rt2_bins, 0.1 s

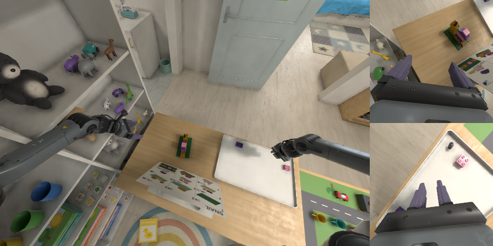R 287 -636 108, 8 -30 -95, -97 -26 0, 29. L 613 173 235, 13 -54 -83, -96 -29 4, 94. Base. Camera 224 -17 891, 48 -13 -87, -26 -97 0

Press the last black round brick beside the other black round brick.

0 120 108 124 126 127 121 178 128 128 128 128 128 128 0 128 128 128
